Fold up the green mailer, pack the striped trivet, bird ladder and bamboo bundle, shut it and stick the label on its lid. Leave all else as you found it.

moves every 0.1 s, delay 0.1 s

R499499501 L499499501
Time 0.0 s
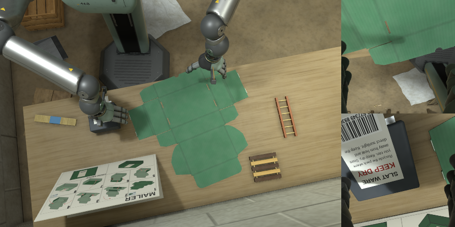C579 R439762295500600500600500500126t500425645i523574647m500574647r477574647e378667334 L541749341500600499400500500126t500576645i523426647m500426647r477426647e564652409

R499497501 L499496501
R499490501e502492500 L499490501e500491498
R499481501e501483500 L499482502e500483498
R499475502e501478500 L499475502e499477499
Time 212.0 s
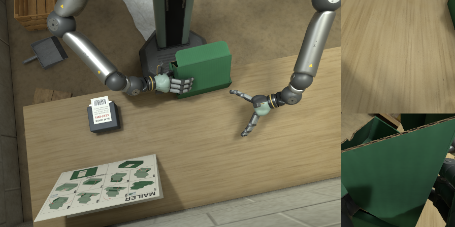C579 R519760337590534527542446427057t500466644i523543647m500540646r477539647e403711371 L582775305420556478474501597126t500600627i523399630m500400630r477399630e637686390

Rt500497500i500493500m500497500r500502500 L523500548499500507500
L514501552499501507500
Rt500498500i500493500m500497500r500502500 L507502553499501507500
Rr500501500 L502501551498500507500e517500535
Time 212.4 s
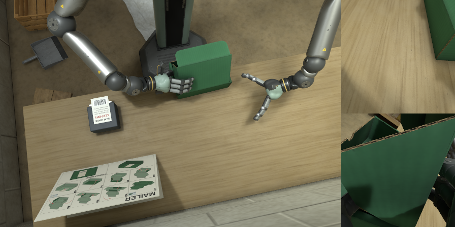C579 R519760337590534527542446427059t500463644i523543647m500540647r477541646e403711371 L591775326415548478475500597126t500602625i523399629m500400630r477399630e648686407

R499502502t500502500i500492500m500496500r500499500 L497502550498500507500
Rt500504500m500495500 L491503547499500506500
Ri500491500r500498500 L486505544499500506500
L483504540499500505500
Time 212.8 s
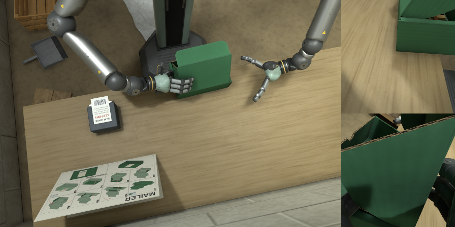C579 R519760337590534527542446427058t500464644i523543647m500540647r477540646e404711371 L589776347411540476474500597126t500602625i523399629m500400630r477399630e653686421

Rt500501500i500492500m500496500r500500501 L484503533499500504500
Rt500499500i500493500r500501500 L488502525499500503500
Rt500498500m500497500r500502500 L493501514
hold
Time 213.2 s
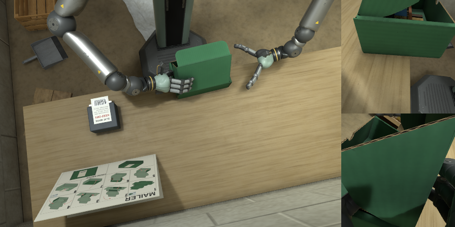C579 R519760337590534527542446427058t500464644i523543647m500540647r477540647e404711371 L583778359409534476474500597126t500602625i523399630m500400630r477399630e654687427

Rt500498501
Rt500500501m500496500
Rt500503500i500492500m500495500r500499500 L498500501
Rt500505499i500491499r500498500 L493500500500500501500
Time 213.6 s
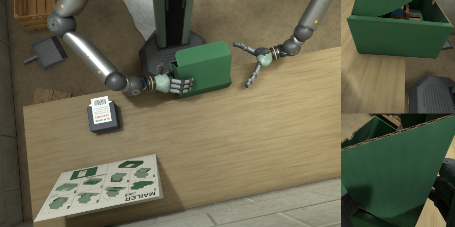C579 R519760337590534527542446427060t500463645i523543647m500540647r477541647e404711371 L582778359409534476474500597126t500602625i523399629m500400630r477399630e654687427

Rt500504499 L486500498499500502500
Rt500501500i500492500m500496500r500499500 L478500496499500503500e495509489
Rt500499500i500493500r500501500 L473500495499500504500
Rt500498500m500497500 L474500495499500504500
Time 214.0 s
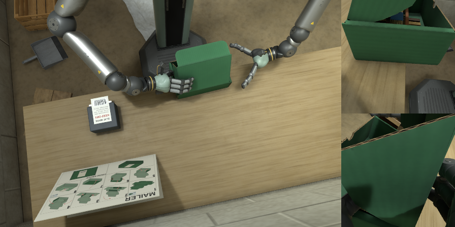C579 R519760337590534527542446427057t500465644i523543647m500540647r477540647e404711371 L575778358408531476474500597126t500602625i523399630m500400630r477399630e652691424

Rt500497500i500493500 L478500496
Ri500494500m500498500r500501500 L482500498500500501500
Rm500497500 L484500498
Rt500502500i500492500m500496500r500499500 L488500498
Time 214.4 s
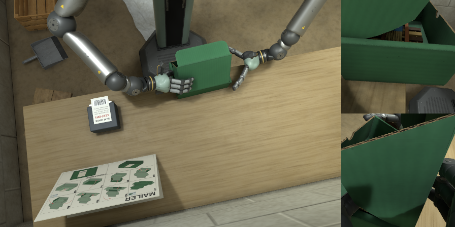C579 R519760337590534527542446427060t500462644i523543647m500540647r477541647e404711371 L566779356407528476475500597126t500602625i523399629m500400630r477399630e650694421

Rt500504500i500491500m500495500 L492499498
Rt500505500r500498500 L496499500
L498500501
Rt500501500i500492500m500496500r500500499
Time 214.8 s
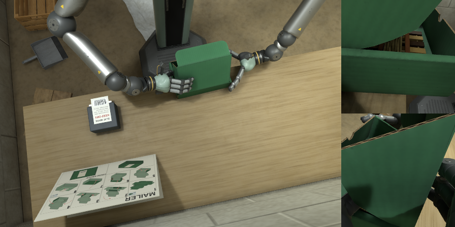C579 R519760337590534527542446427057t500465645i523543647m500540647r477540647e404711371 L563779355407528476474500597126t500602625i523399630m500400630r477399630e649695421

Rt500499500i500493500m500497500r500501500
Rt500497500r500502500 L500499501t500497502i500502501m500502501r500502501
Ri500494499 Lt500494505i500506503m500506503r500506503
Rm500498499r500502500 Li500506504m500506504r500506504
Rm500497499r500501500 Lt500496504i500499499m500506503r500506503
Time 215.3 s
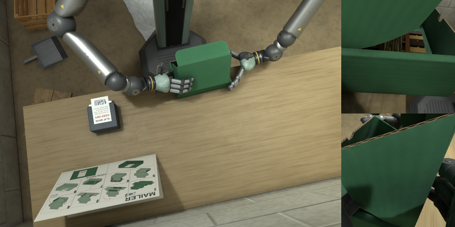C579 R519760337590534527542446427060t500463645i523542647m500540647r477541646e404711371 L563779355407528475474500597126t500599628i523405633m500405633r477405633e649695421

Rt500502500i500493500m500497500r500499500 Lt500496504m500505504r500505504
Rt500503500m500496500 Lt500496504m500505503r500505503
Lt500495504i500498499m500505503r500504503
Lt500494505m500501501r500505504
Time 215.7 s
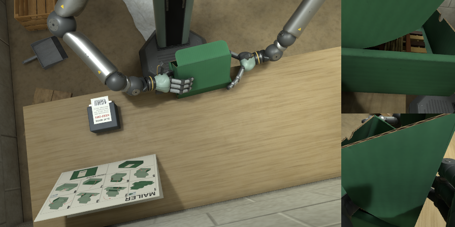C579 R519760337590534527542446427058t500464645i523542647m500539647r477541646e404711371 L563779355407528475474500597126t500595632i523403632m500410636r477410637e649695421

Rt500501500m500497500 Lt500498501r500505504
Rt500499500i500494500m500498500r500501500 Lt500498501m500501500r500501500
Rt500498500 Lt500492505i500504503m500506503r500505502
Lt500485509i500507505m500510505r500508504
Ri500495500r500501500 Lt500479511i500510506m500512506r500512506
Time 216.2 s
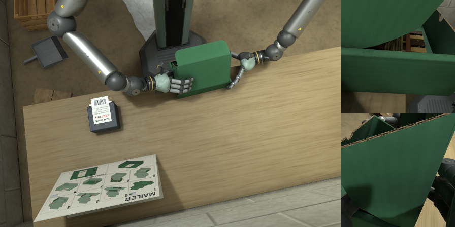C579 R519760337590534527542446427059t500463645i523542647m500540647r477541646e404711371 L563779355407528475474500597126t500592634i523403632m500411636r477412638e649695421

Rt500501500i500494500
Rt500502500i500493500m500497500r500499500 Li500505503m500512506
Rt500503500m500496500 Li500503502r500512506
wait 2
Rt500499500i500494500m500498500
Rr500501500
Ri500495500
Rt500499500
hold
Rt500501500i500494500
Lt500482509m500513507r500513506
Ri500495500
R500498501503500501500t500501500i500498500m500499500
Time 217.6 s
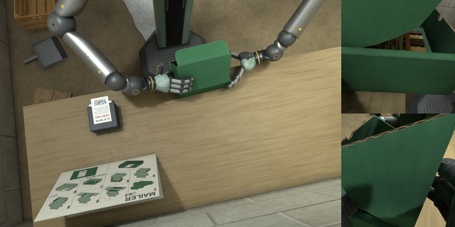C579 R519760337590534527542446427059t500463645i523542647m500539647r477541646e404711371 L564779355407528476475500597126t500590635i523407635m500412637r477413638e649695421

R501496501506500502500t500499500i500501500m500501500
R502494499509500502500r500501500
R502493497511500503500t500498500i500501500m500501500r500502500 Li500502501
R501493495512500504500t500498500i500501500m500501500
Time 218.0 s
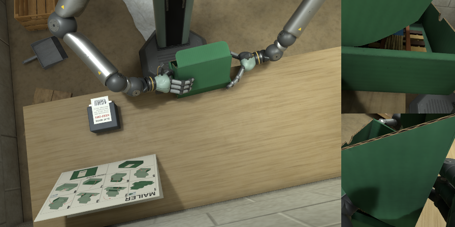C579 R519759337589533530543454422061t500462645i523544647m500541647r477542646e406711369 L564779355407528476475500597126t500591635i523407635m500412637r477413638e649695421

R499493494512499503500t500496500i500503500m500503500r500504500
R494491493512500503500t500491500i500507500m500507500r500507500e508493486
R489490492512500503500t500488500i500511500m500509500r500509500
R483490491510500503500t500486500i500511500m500511500r500511500
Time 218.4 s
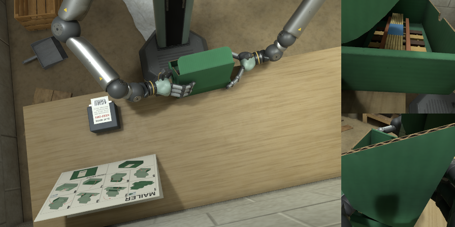C579 R517755333587532537546474415074t500455645i523551647m500547647r477548647e408708364 L563779355407528476475500597126t500590635i523407635m500412637r477413638e649695420

R479489490509500502500i500506500
R474488490508500502500i500501500m500504500r500503500
R472489490507500502500i500498500
R471489491505500501500t500498500r500499500
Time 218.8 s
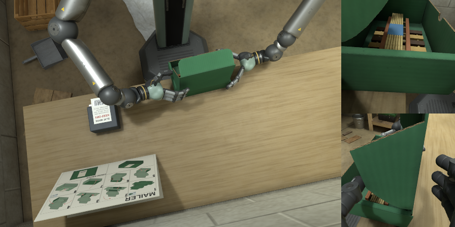C579 R508751329586530540546485413090t500446645i523556647m500554647r477555647e407703361 L563779355407528476475500597126t500590635i523407635m500412637r477413638e649695420

R474490493i500498500e493483494 Lt500483509i500501501m500514507
R483494497501499500500
R494497500
R500499501
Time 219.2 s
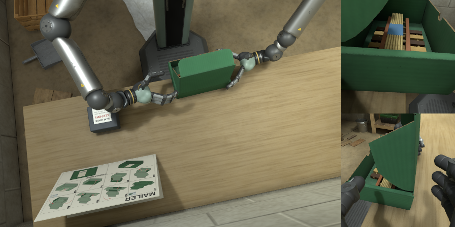C579 R499748326586529542547489412091t500445645i523555647m500554647r477555647e404699360 L563779355407528476475500597126t500590635i523407634m500412637r477413638e649695420

hold
R500499500501501500500t500501500i500498500m500499500r500498500
R499494496505503500500t500505500i500495500m500495500r500495500
R499488491510505499500t500508500i500492500m500492500r500491500
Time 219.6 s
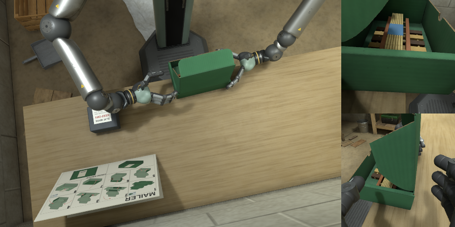C579 R499747325587528541545492411089t500446645i523553647m500552647r477553647e405699360 L563779355407528476475500597126t500591635i523407634m500412638r477413638e649695420

R499482485515508498500t500511500i500490500m500490500r500489500e502498496
R498478482519510497500i500489500m500489500r500489500e500498498 L500499500
R497476480521510497500t500507500i500495500m500495500r500495500 L501499496500500500500
R497476480522511497500t500505500i500495500m500495500r500495500 L502499490
